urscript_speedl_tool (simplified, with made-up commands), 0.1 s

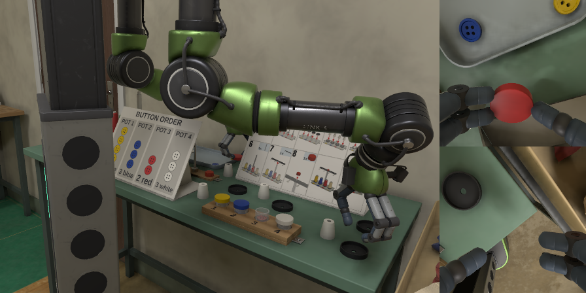R 277 334 611, 1 100 -5, 30 -5 -95, 49, tips 0 -34 130, 12 33 132, -12 33 132. L 76 384 1218, -1 100 -8, 89 4 44, 34, tips 0 26 129, 12 -25 130, -12 -25 130. Base. Camera 429, 1 27 96, 100 -3 0

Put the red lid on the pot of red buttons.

right: speedl(in_tool([0.000, 0.000, 0.000, 0.00, 0.00, 0.00]), a=5)
right: rq_move(154)
right: set_thumb([0.000, 0.000, 0.000])
right: set_index([0.000, 0.000, 0.000])
right: set_middle([0.000, 0.000, 0.000])
left: speedl(in_tool([-0.061, -0.169, -0.153, 0.04, 0.02, 0.64]), a=5)
left: rq_move(216)
left: set_thumb([0.000, 0.000, 0.000])
left: set_index([0.000, 0.000, 0.000])
left: set_middle([0.000, 0.000, 0.000])
set_base([0.000, 0.000, 0.00])
